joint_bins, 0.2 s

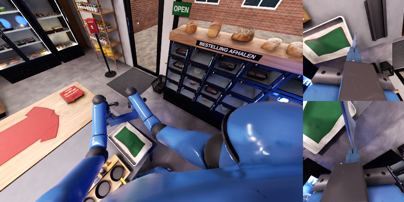R joints -15 32 75 0 -107 -74, 601 -75 193, 0 1 -100, 100 -2 0, 2. L joints -9 31 77 0 -108 98, 606 128 193, 0 0 -100, 100 -2 0, 2. Torso joints 782. Base. Camera 103 -31 903, 60 -23 -77, -36 -93 0

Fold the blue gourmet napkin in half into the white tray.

128 128 129 128 128 128 1 128 128 129 128 128 128 0 128 132 109 124
